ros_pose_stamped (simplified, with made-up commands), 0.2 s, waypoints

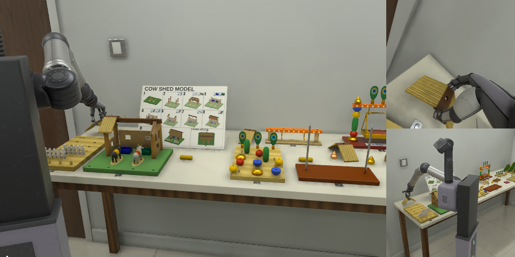R 617 -215 857, 0 0 -100, 82 -57 0, 52, tips 13 7 105, 20 71 105, 6 71 105, -9 35 49. Base. Camera -932 -323 1296, 92 -22 -32, -24 -97 -3
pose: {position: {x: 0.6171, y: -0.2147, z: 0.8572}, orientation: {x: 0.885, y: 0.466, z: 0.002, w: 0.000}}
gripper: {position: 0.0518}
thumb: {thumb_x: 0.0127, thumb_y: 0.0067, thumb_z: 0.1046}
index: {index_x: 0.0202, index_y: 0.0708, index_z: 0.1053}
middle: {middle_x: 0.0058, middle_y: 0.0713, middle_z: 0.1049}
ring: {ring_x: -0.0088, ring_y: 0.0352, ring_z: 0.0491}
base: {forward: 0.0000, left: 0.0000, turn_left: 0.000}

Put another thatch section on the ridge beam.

pose: {position: {x: 0.6167, y: -0.2148, z: 0.9211}, orientation: {x: 0.885, y: 0.466, z: 0.002, w: -0.001}}
gripper: {position: 0.0371}
thumb: {thumb_x: 0.0147, thumb_y: 0.0137, thumb_z: 0.1046}
index: {index_x: 0.0200, index_y: 0.0670, index_z: 0.1053}
middle: {middle_x: 0.0057, middle_y: 0.0691, middle_z: 0.1046}
ring: {ring_x: -0.0088, ring_y: 0.0353, ring_z: 0.0490}
base: {forward: -0.0002, left: 0.0000, turn_left: 0.000}
